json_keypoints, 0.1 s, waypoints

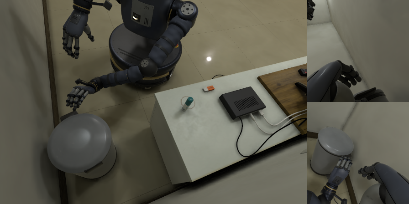R 487 -92 535, 0 0 -100, 100 0 0, 96, tips 15 -12 123, 21 106 124, 4 106 125, -13 107 122, -28 104 102. L 687 -58 355, 97 20 -12, -13 6 -99, 37, tips 15 -21 124, 21 -73 125, 4 -73 125, -12 -74 122, -28 -76 109. Camera 883 343 1050, -49 -10 -86, -41 90 13
{"right": {"points": [487.1, -92.2, 654.6, 429.1, -92.3, 534.6, 545.1, -92.2, 534.5], "thumb": [14.9, -12.0, 123.1], "index": [21.1, 105.6, 124.2], "middle": [3.9, 106.3, 125.3], "ring": [-12.6, 106.7, 121.6], "little": [-28.1, 104.4, 102.2]}, "left": {"points": [570.0, -82.0, 369.3, 683.1, -56.8, 327.0, 690.5, -60.1, 383.7], "thumb": [14.7, -20.8, 124.5], "index": [20.9, -73.0, 125.1], "middle": [4.1, -73.2, 125.0], "ring": [-12.5, -74.3, 121.7], "little": [-27.8, -76.4, 109.5]}}

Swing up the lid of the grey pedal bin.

{"right": {"points": [487.5, -91.8, 653.9, 429.4, -91.8, 533.9, 545.4, -91.8, 533.9]}, "left": {"points": [581.6, -82.0, 347.6, 700.7, -64.5, 321.0, 700.5, -68.5, 377.5], "thumb": [14.8, -20.6, 124.5], "index": [20.9, -73.2, 125.1], "middle": [4.1, -73.3, 125.1], "ring": [-12.5, -74.5, 121.7], "little": [-27.9, -76.6, 109.5]}}
